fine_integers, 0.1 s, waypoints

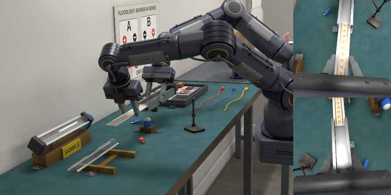R 519 175 1005, 0 53 -85, 100 0 0, 42. L 520 374 1012, 0 -50 -86, -100 0 0, 33. Base. Camera -134 1755 1409, 39 -89 -23, -92 -39 -4
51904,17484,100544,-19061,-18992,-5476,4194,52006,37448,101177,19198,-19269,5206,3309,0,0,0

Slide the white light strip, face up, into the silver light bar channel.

51970,17484,100534,-19082,-19015,-5446,3599,51950,35793,101161,19288,-19197,5237,3050,83,3,5
